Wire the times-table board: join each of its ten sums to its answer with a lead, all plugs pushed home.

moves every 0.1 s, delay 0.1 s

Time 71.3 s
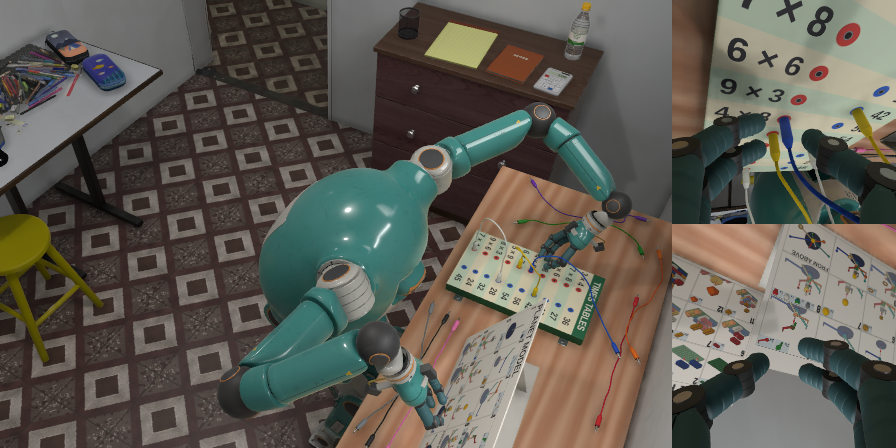C547 R550779400550587497499504600022t500480645i512519647m488519647e461773406 L649841545442581493487483402032t500525646i512476647m488477647e638769605

L509492501m500482500
L508494501
L507495501
L505495501
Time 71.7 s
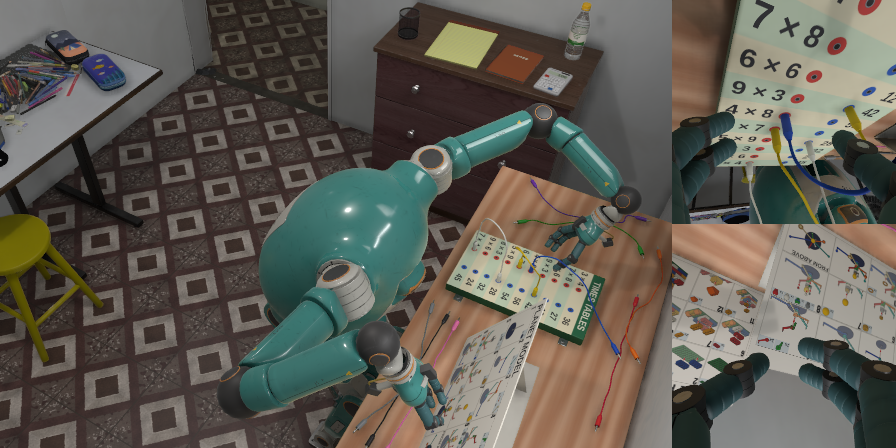C547 R550779400550587497499504600022t500480645i512519647m488519647e461774406 L653837545442581493487483402077t500548646i512453647m488454647e639769603

L505496501t500501500
L504497500
L504497500
L503497500
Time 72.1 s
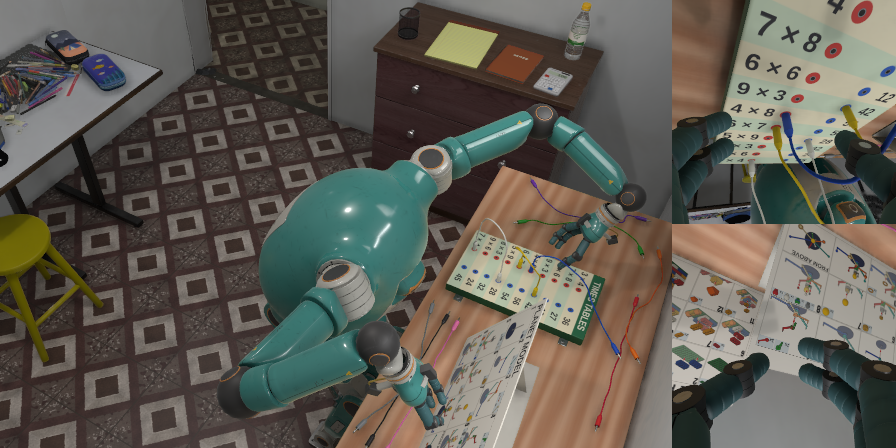C547 R550779400550587497499504600022t500480645i512519647m488519647e461774406 L656835545442581493487483402080t500549646i512452647m488453647e639769602

L502498501
L502498501e500496498
L503498500
L506495500
